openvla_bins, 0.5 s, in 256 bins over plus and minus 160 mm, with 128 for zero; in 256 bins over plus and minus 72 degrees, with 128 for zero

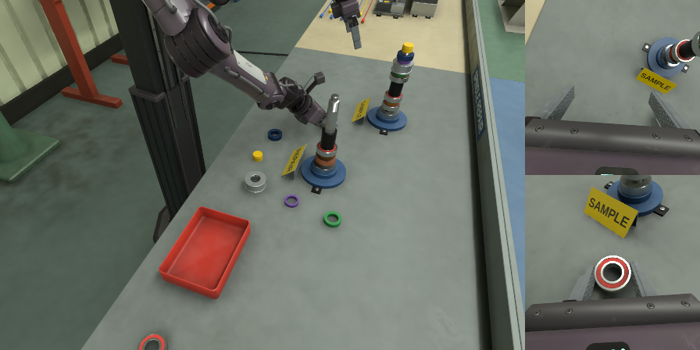R 203 -172 1060, 71 23 67, 41 64 -65, 50. L 281 -430 1065, 36 65 67, 2 71 -71, 110. Base. Camera 1477, -1 -70 -71

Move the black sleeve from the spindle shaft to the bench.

128 131 130 128 128 128 166 128 128 128 128 128 128 255 128 128 128
